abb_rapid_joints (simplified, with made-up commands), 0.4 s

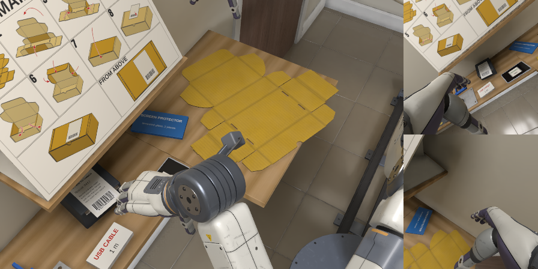R joints 82 24 -60 95 50 -99 56, 619 -81 1155, 0 0 -100, 100 0 0, 96, tips 15 -12 123, 21 106 124, 4 106 125, -13 107 122, -28 104 102. L joints 7 66 26 125 69 -97 22, 432 422 1118, 0 0 -100, -100 0 0, 96, tips 15 12 123, 21 -106 124, 4 -106 125, -13 -107 122, -28 -104 102. Torso joints 736. Base. Camera 180 695 1809, 32 -52 -79, -85 -52 0
T_ROB_R: MoveAbsJ [82.3,24.5,-59.6,94.6,50.4,-99.2,55.8], v10, fine, tool0;
T_ROB_R: g_MoveTo 96.0;
T_ROB_R: Set_thumb [14.9,-12.0,123.1];
T_ROB_R: Set_index [21.1,105.6,124.2];
T_ROB_R: Set_middle [3.9,106.3,125.3];
T_ROB_R: Set_ring [-12.6,106.7,121.6];
T_ROB_R: Set_little [-28.2,104.3,102.2];
T_ROB_L: MoveAbsJ [6.5,65.5,26.2,124.7,69.1,-96.6,21.8], v10, fine, tool0;
T_ROB_L: g_MoveTo 96.0;
T_ROB_L: Set_thumb [15.0,12.0,123.1];
T_ROB_L: Set_index [21.1,-105.7,124.2];
T_ROB_L: Set_middle [4.0,-106.2,125.3];
T_ROB_L: Set_ring [-12.6,-106.9,121.5];
T_ROB_L: Set_little [-28.2,-104.4,102.2];
Set_torso [736.4];
Set_base [0.0,0.0,0.0];

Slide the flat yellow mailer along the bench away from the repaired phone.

T_ROB_R: MoveAbsJ [80.4,26.2,-59.3,98.1,50.9,-97.5,54.4], v40, fine, tool0;
T_ROB_R: g_MoveTo 93.4;
T_ROB_R: Set_thumb [14.9,-5.0,125.1];
T_ROB_R: Set_index [21.1,98.6,126.2];
T_ROB_R: Set_middle [3.9,105.3,125.3];
T_ROB_R: Set_ring [-12.6,100.7,121.6];
T_ROB_R: Set_little [-28.2,100.3,104.2];
T_ROB_L: MoveAbsJ [5.3,63.6,26.5,125.7,69.2,-95.2,18.9], v20, fine, tool0;
T_ROB_L: g_MoveTo 93.3;
T_ROB_L: Set_thumb [15.0,5.0,125.1];
T_ROB_L: Set_index [21.1,-98.7,126.2];
T_ROB_L: Set_middle [4.0,-105.2,125.3];
T_ROB_L: Set_ring [-12.6,-100.9,121.5];
T_ROB_L: Set_little [-28.2,-100.4,104.2];
